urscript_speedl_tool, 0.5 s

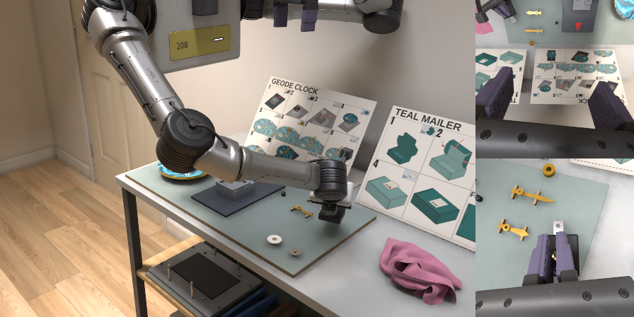R 244 573 991, 24 70 68, 95 0 -33, 8. L 141 167 1170, -3 100 -5, -56 2 83, 94. Base. Camera 670, 0 42 91, 100 -1 0

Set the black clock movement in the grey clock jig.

speedl(in_tool([0.067, -0.211, 0.021, -0.18, 0.00, 0.17]), a=5) # right
rq_move(255) # right
speedl(in_tool([0.000, 0.000, 0.000, 0.00, 0.00, 0.00]), a=5) # left
rq_move(0) # left
set_base([0.000, 0.000, 0.000])
